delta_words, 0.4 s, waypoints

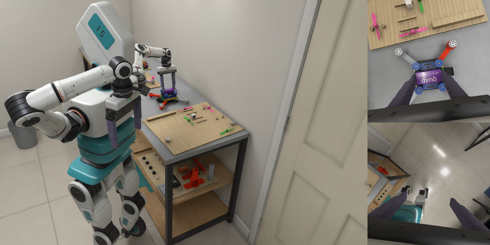R -187 617 864, 0 100 0, -46 0 -89, 128. L -77 931 1869, 11 97 -22, -89 0 -45, 71. Base. Camera 1020, 2 54 84, 100 -3 0

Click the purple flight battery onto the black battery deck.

R right 0 L left 1 down 4 near 1 tipaway 0 close 10 B500500500
